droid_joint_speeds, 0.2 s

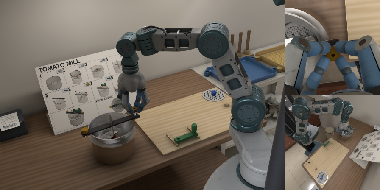R joints 36 -71 21 82 0 77 -167, 538 136 167, 0 0 -100, -94 -35 0, 19, tips 0 -18 156, 19 0 157, 0 21 157, -19 0 157. Torso joints 555. Camera -303 773 861, 66 -54 -52, -66 -75 -6

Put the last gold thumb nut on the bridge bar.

[0.03, -0.02, 0.02, 0.06, 0.01, -0.08, -0.11, 0.97, 0.000, 0.000, 0.000, 0.000, 0.000, 0.000, 0.000, 0.000, 0.000, 0.000, 0.000, 0.000, 0.000]
